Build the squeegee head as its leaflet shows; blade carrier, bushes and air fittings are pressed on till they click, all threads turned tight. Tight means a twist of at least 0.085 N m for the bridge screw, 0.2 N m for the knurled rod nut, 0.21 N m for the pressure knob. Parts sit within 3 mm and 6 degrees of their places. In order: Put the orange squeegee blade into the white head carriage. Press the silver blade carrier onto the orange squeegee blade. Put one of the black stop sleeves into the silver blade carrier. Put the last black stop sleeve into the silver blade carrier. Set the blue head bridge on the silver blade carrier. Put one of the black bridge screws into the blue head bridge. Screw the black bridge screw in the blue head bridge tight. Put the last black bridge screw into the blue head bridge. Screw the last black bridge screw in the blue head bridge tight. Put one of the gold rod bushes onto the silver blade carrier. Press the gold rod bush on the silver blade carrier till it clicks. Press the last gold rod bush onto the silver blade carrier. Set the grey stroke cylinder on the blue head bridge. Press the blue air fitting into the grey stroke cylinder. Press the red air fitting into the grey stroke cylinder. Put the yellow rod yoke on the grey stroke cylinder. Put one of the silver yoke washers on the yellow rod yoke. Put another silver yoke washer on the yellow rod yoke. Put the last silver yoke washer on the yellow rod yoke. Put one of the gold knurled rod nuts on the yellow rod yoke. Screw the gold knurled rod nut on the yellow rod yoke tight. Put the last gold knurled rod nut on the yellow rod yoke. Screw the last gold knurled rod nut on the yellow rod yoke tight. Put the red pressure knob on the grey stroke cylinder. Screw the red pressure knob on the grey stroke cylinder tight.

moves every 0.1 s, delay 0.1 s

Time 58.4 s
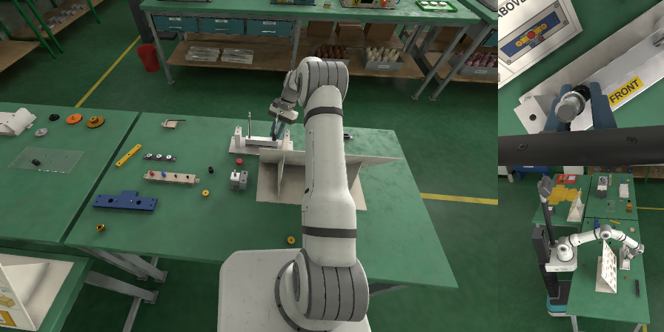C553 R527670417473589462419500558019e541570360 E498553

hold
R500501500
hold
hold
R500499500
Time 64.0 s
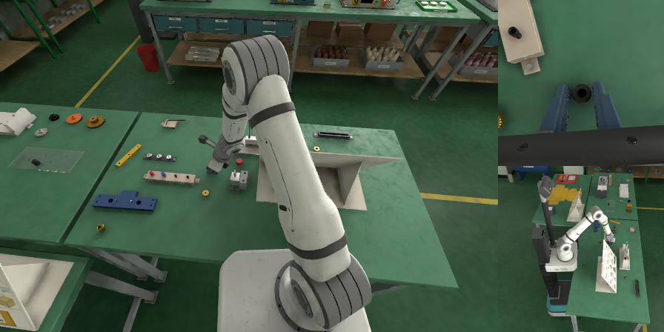C553 R459686384455588514530500595020e504550340 E498553

hold
R500498499
R500496499
R501490500
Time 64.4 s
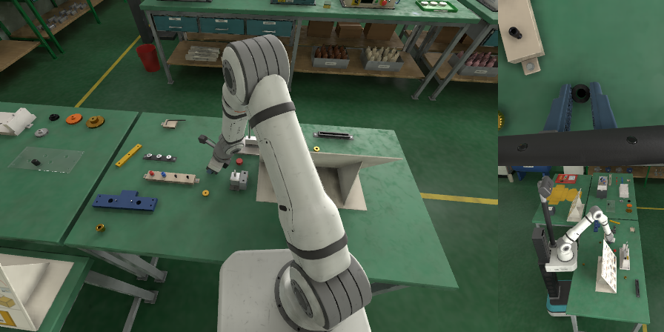C553 R459685384455588514530500595019e504550339 E498553

R502482502500498500500
R505471505500494500500
R510462509500490500500
R517455515500484500500
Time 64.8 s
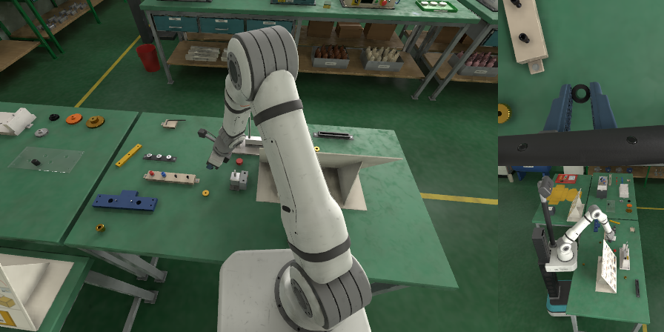C553 R460677385454588512525500597019e507546337 E498553

R522451520500479500500
R526449522499476500500
R528448522499474500500
R529447523500474500500
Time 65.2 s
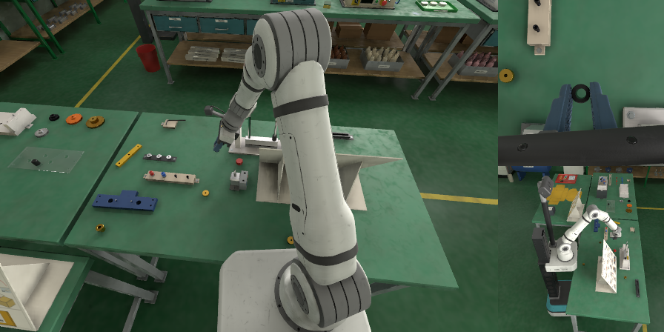C553 R469657393453588498496500600019e517539333 E498553

R529447524500474499500
R528448524500474499500
R529451525500473500500
R532460528499473500500
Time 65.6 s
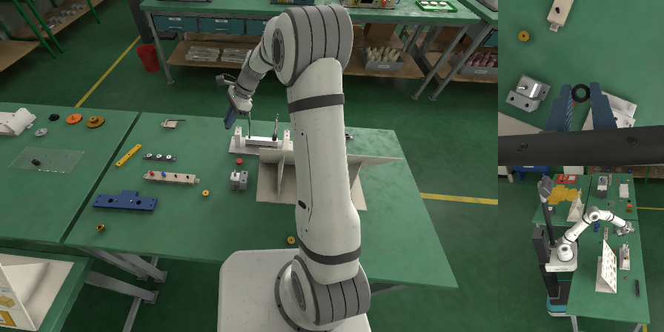C553 R480636403457589482461500592019e524538334 E498553

R537470532499474500500
R540484535499475500500
R540495536500476501500
R534507531500480501500
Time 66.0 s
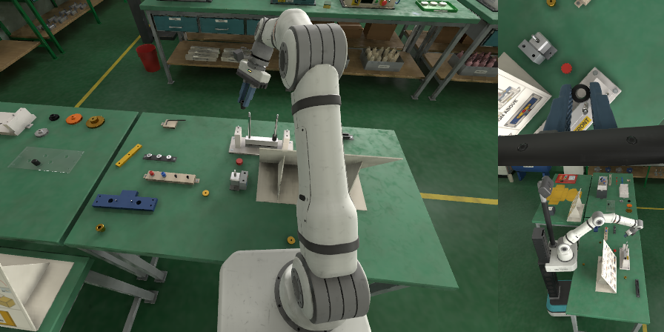C553 R496625416467588468431501573019e528547344 E498553

R525515523500485501500
R514519513500491500500
R506518506
R501512502
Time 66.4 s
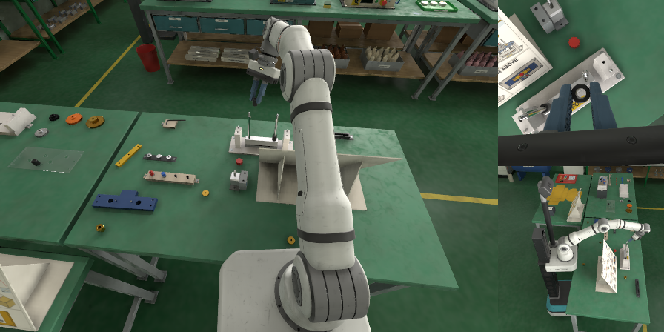C553 R505630424473588462419500559019e531562355 E498553

R500507500
hold
hold
hold
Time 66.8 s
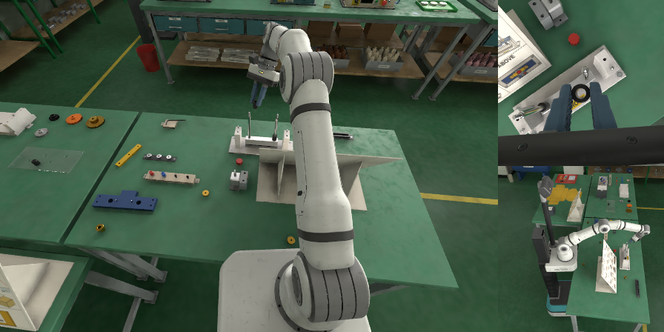C553 R505633425473588462419500559019e531564356 E498553

R496500496
R492500492
R487500488501499500500
R485500486
R488501489501500500500
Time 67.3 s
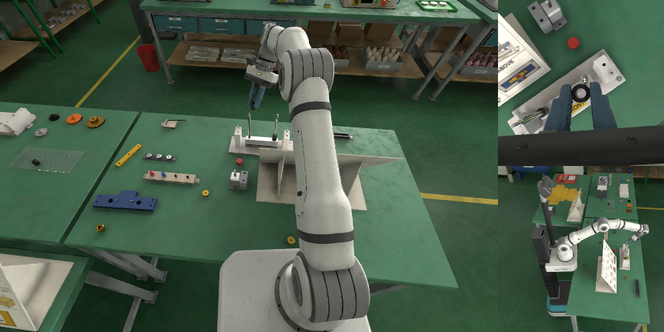C553 R502633422473588462419500558019e530560354 E498553

R494502494
R499504499
R500506500
R500509500
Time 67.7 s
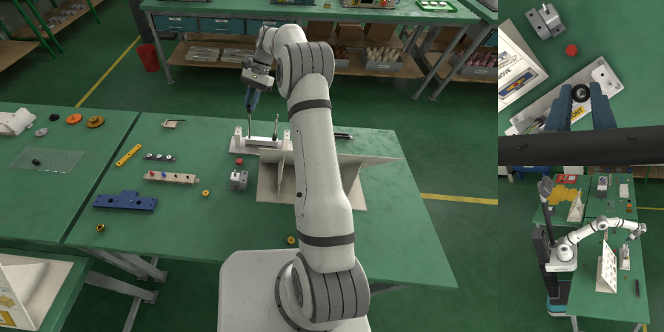C553 R499634419473589463419499558019e528557352 E498553

R500512500
R500514500
R500514500
R500511500
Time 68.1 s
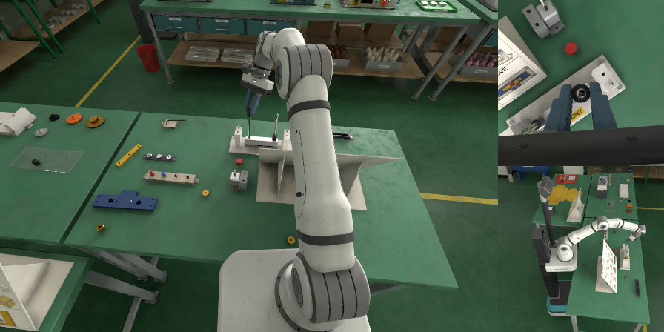C553 R499638419473589463419500558019e528559353 E498553

R500508500
R500504500
hold
hold
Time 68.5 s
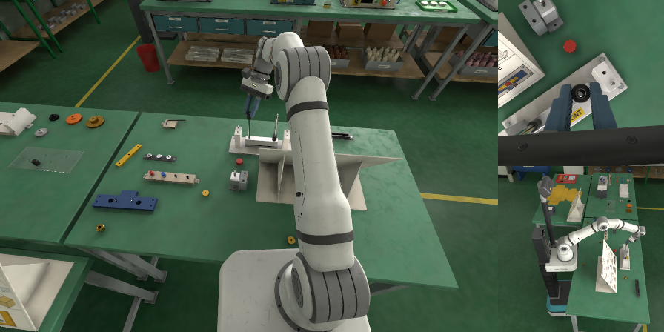C553 R499642419473589463419500558019e528560354 E498553

R500504500
R500511500
R500521500
R500528500
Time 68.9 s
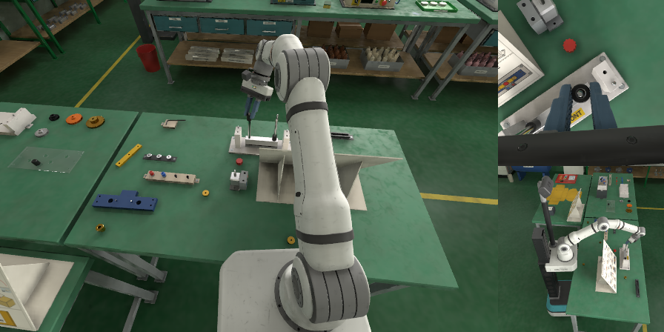C553 R499645419473589463419500558019e528561354 E498553

R500533500
R500535501
R500534501500500501500
R500533501
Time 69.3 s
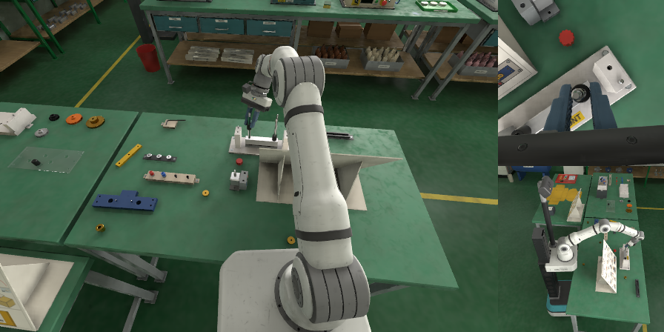C553 R499658420473589463419500558019e527566357 E498553

R500528500500500500500
R500523500
R500515500
R500508500500500500500
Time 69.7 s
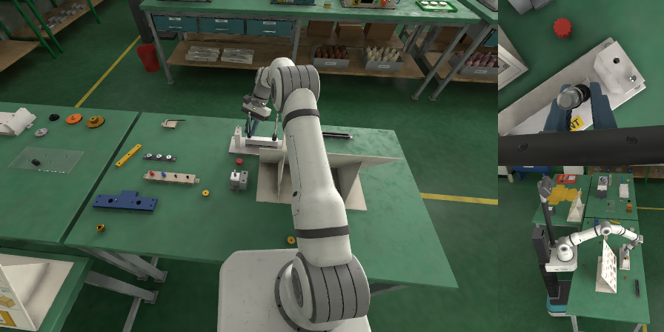C553 R499669420473588462419500558019e527573360 E498553

R500503500
hold
hold
R500501500500500500533
hold
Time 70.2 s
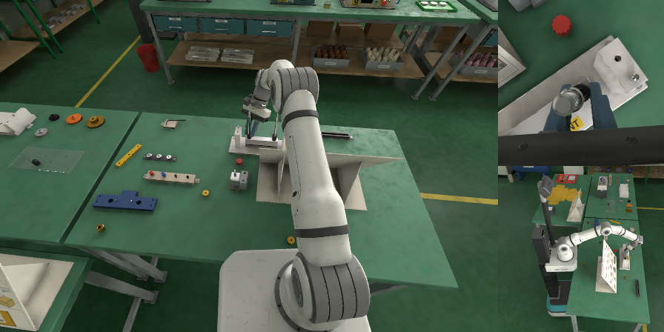C553 R499670420472588462419500558019e527574361 E498553

hold
hold
hold
hold
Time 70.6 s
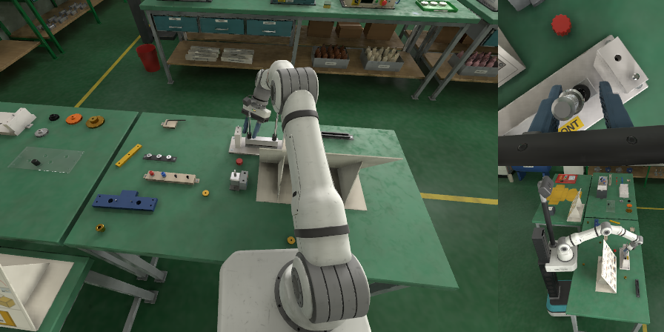C553 R499671420473588462419500558044e527575361 E498553

hold
hold
R500499500
R500498500
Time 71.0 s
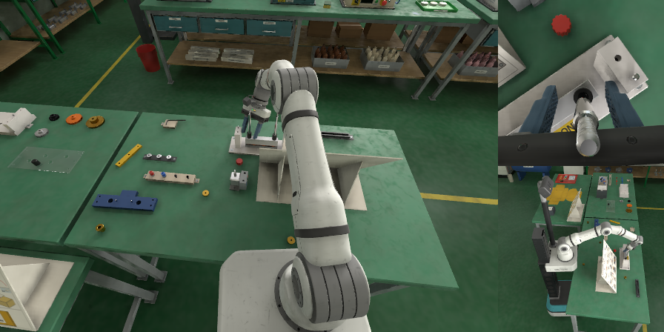C553 R499670420473588462419500558052e527574361 E498553

R502494502
R504489504
R506481508
R508474511
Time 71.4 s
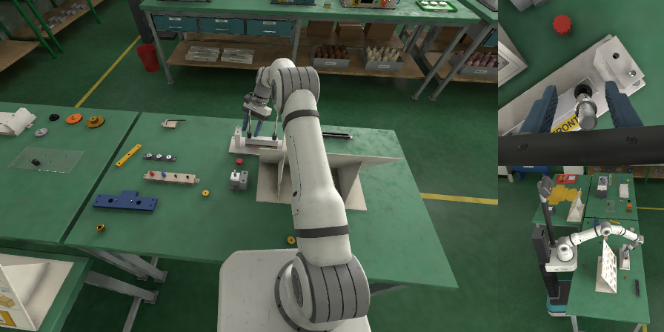C553 R500667421473588462419500558052e527574361 E498553

R510468514
R511465514
R510463513
R507461510500501500500
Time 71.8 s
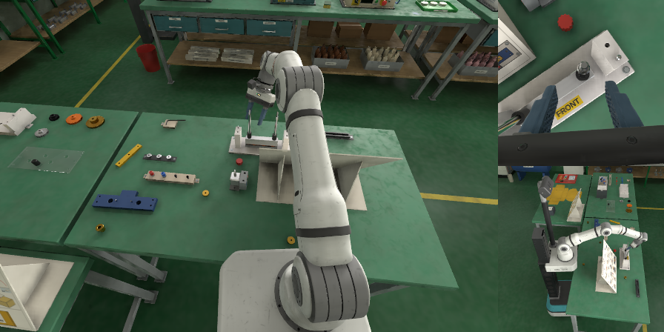C553 R504655426473588462419500558052e530573361 E498553

R503460505500502499500
R497459498501504499500
R488465487502506499500
R478474475503508498500
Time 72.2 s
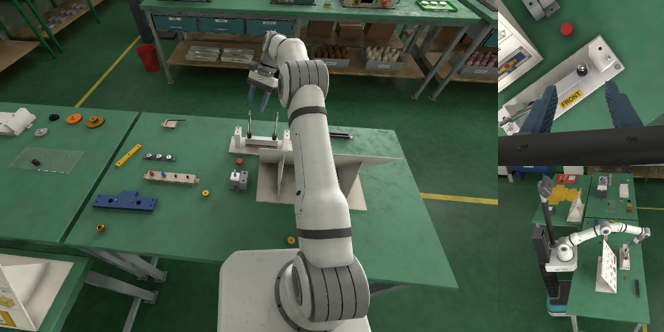C553 R504639428472589464421500561052e531569359 E498553

R469485465503509497500
R462493459504510496500
R460498456504510496500
R459499455503511496500
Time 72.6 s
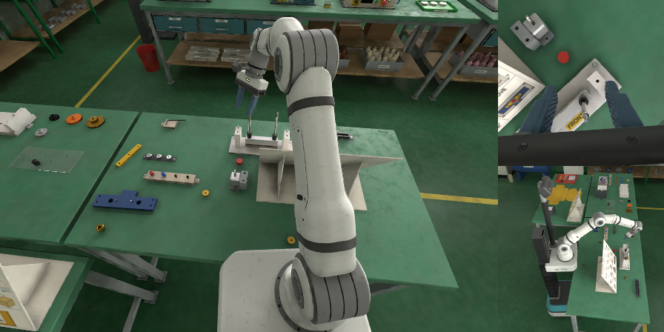C553 R492634413472592472430500571052e526550346 E498553

R458500457503511496500
R457500459503511496500
R455501461503510496500
R454503463503511497500
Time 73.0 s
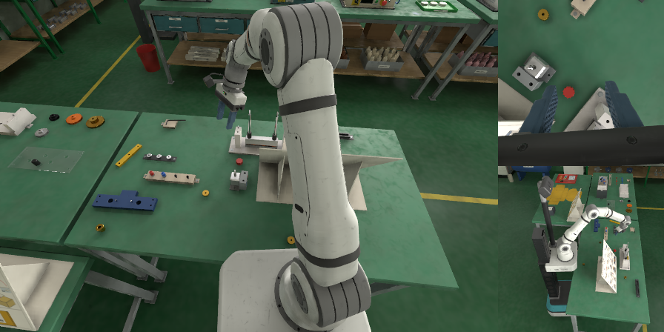C553 R475634396473594481442500581052e519536331 E498553

R452508466503511496500
R451513470502511496500
R449519474502511496500
R448523477502511496500
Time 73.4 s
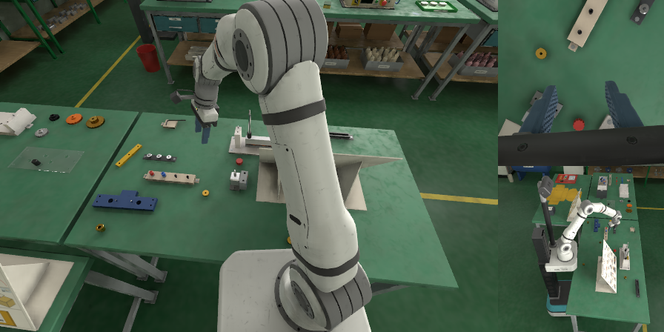C553 R456638383477596488455500589052e511532322 E498553

R447524477502511495500
R446524477502511495500
R446524477502511496500
R447524478502511496500
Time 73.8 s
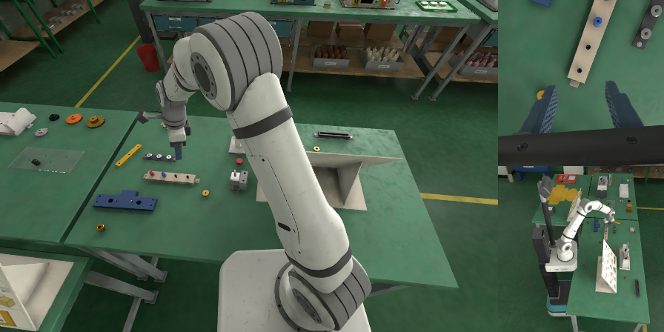C553 R435648373482598494469500595052e498536319 E498553

R447524478501511495500
R447525477501511495500
R447525477501512495500
R447524477501512496500
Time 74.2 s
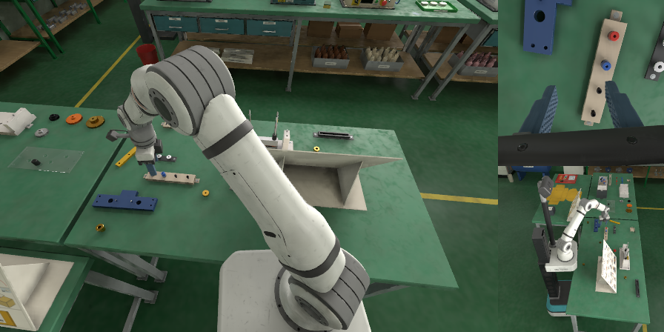C553 R413658363489599498484500599052e482545317 E498553

R447524477500511496500
R448524477500511495500
R453522479500510495500
R460519482500509497500
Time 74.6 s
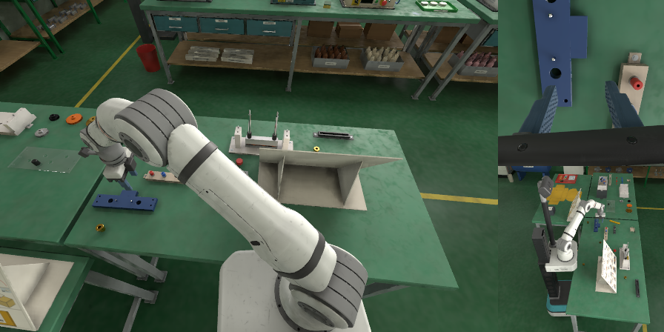C553 R392667354496600500500500600052e466559314 E498553

R472513487500506498500
R483508493500504499500
R492503497
hold
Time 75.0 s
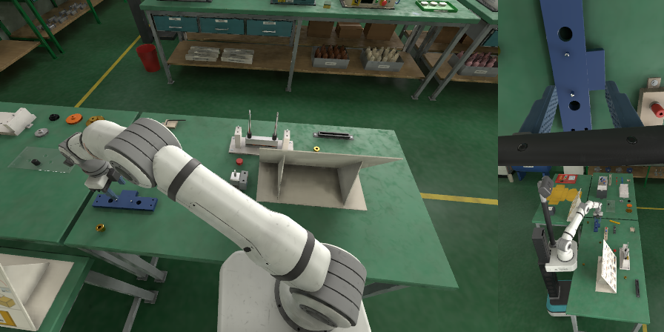C553 R382672349499600500508500600052e458572311 E498553

hold
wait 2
R500501500500500500540
R500502499500500500540
R501506499500499500540
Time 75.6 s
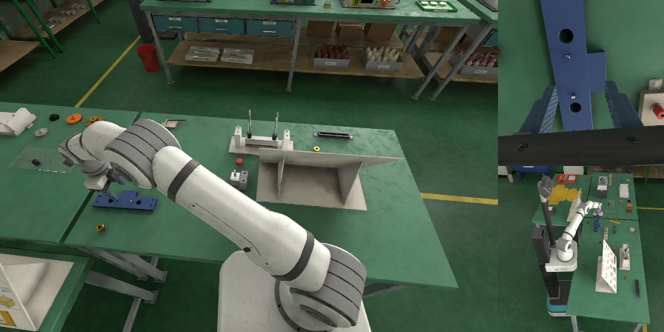C553 R382672349499600500508500600052e457572311 E498553

R501509499500499500540
R502511499500500500537
R501512499500500500500
R501515498
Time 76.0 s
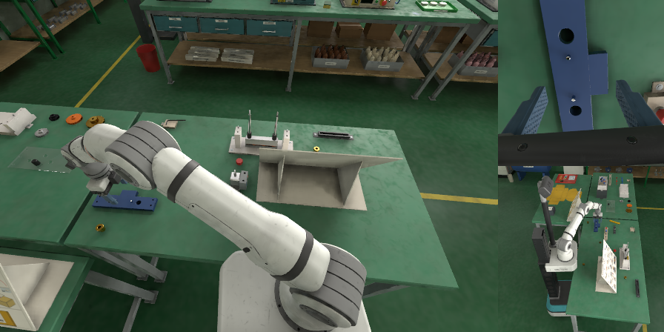C553 R382676348499600500507500600080e457574312 E498553

R501519499
R501523499
R500524500
R500520500
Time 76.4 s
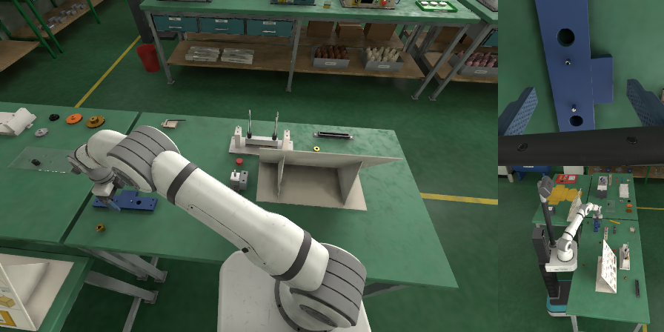C553 R383683348499600500507500600099e455577312 E498553

R500512500
R500505500
R500501500
hold
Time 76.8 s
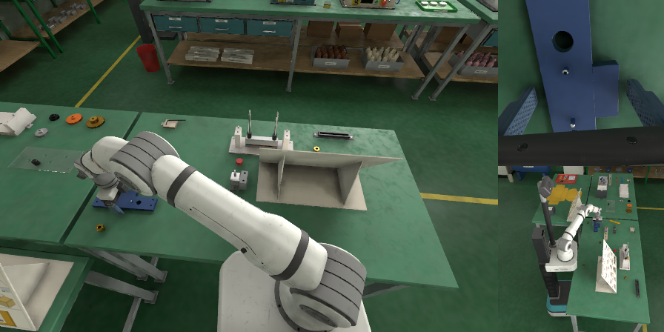C553 R383689348499600500507500600099e454581313 E498553

hold
R500499500500499500460
R500500500500499500460
R500500500500500500460
hold
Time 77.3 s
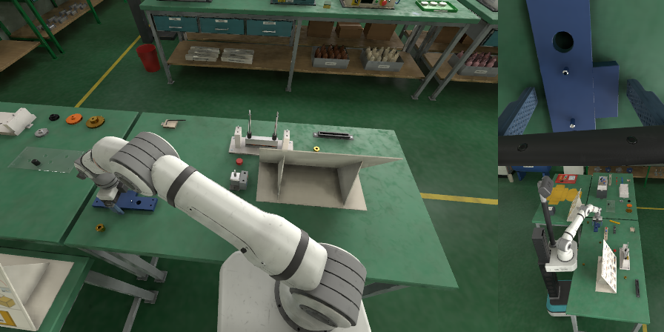C553 R383689348499600500506500600099e454581313 E498553

R500499500500500500460
R500499500500500500460
R500500500500500500490
R500500500500500500490
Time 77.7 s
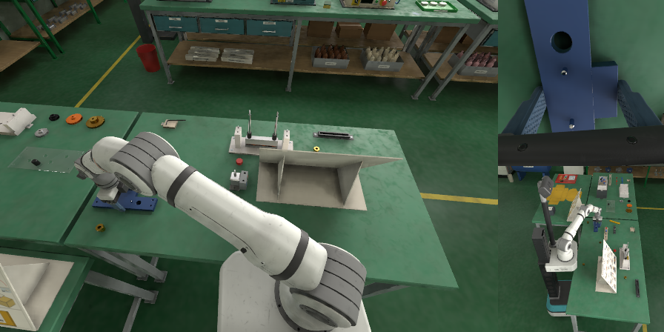C553 R383689348499600500507500600075e454581313 E498553

R500499500500500500490
R500498500
R501494500
R501487500
R506479502
R513473505
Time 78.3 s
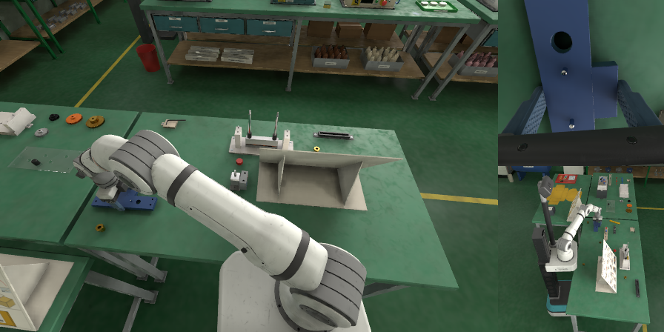C553 R383686348499600500507500600075e455580312 E498553

R524469510
R535469514
R545470518
R551471520
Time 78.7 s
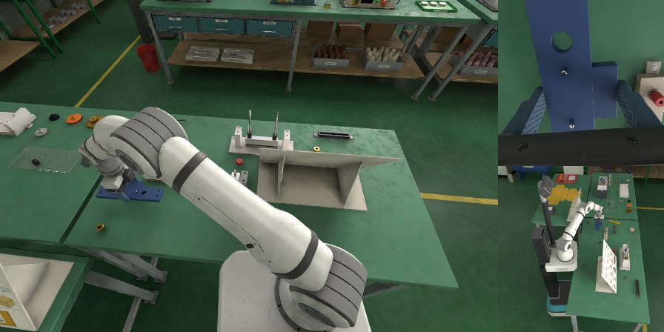C553 R394675353499600500506500600075e461568314 E498553

R553471522500501499500
R553472522
R553472521
R553472521500501500500
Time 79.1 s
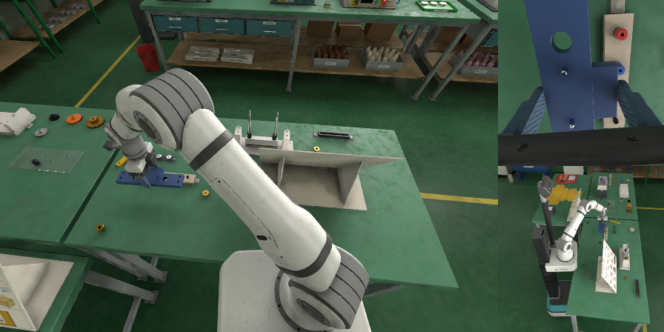C553 R414665362499600500507500600075e474553317 E498553

R553472522
R553472522
R553472522
R553472521
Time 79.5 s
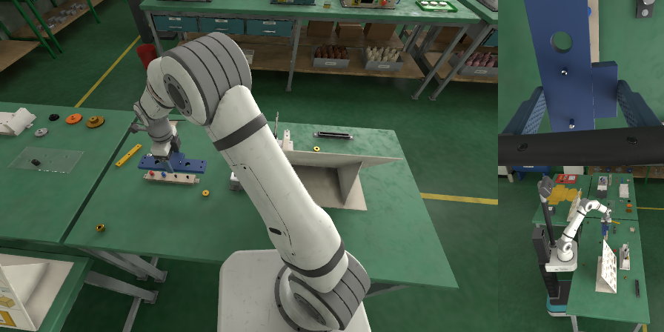C553 R435654371499600500508500600075e488541318 E498553

R553472521
R553472522500501499500
R553472522
R553472522
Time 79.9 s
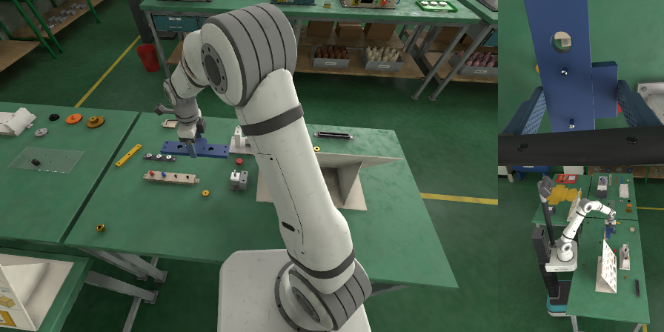C553 R456644380499600500509500600075e501533318 E498553

R553472522
R552472522500501500500
R551474521
R549476520
